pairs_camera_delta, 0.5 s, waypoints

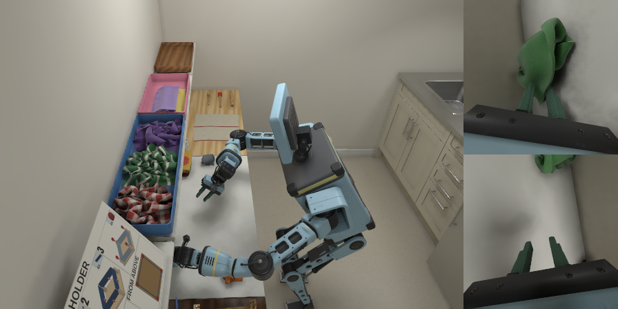R -152 216 1724, -61 67 41, -79 -50 -35, 34. L -331 440 1543, -70 10 71, 42 86 29, 24. Base. Camera 1348, 2 -78 -62

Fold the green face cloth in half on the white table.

R: position x=+1 y=+0 z=+1 | L: position x=+0 y=+0 z=+0 rotation rx=+0.2 ry=+0.2 rz=-0.4 grip=-3 | base forward=+0 left=+0 turn_left=+0.0
